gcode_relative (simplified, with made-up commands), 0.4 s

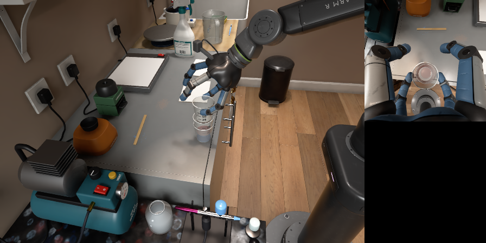R 554 59 164, 67 8 -74, -44 -75 -49, 84, tips 0 -49 146, 50 0 147, 0 50 147, -50 0 146. Camera 434 614 567, 22 -72 -66, -97 -23 -7

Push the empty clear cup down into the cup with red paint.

G91 G1 X0.0 Y0.2 Z-23.1 A0.0 B0.0 C0.0 S80.7
